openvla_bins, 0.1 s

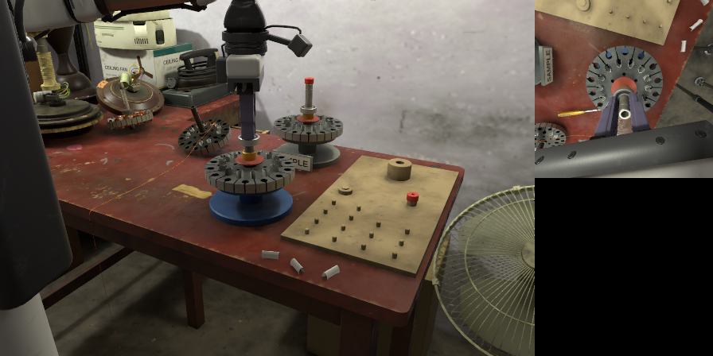R -30 -79 703, 1 91 41, -5 41 -91, 18. Base. Camera 354, -1 -91 -41

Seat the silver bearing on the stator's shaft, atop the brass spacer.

128 131 129 128 128 128 42 128 128 128
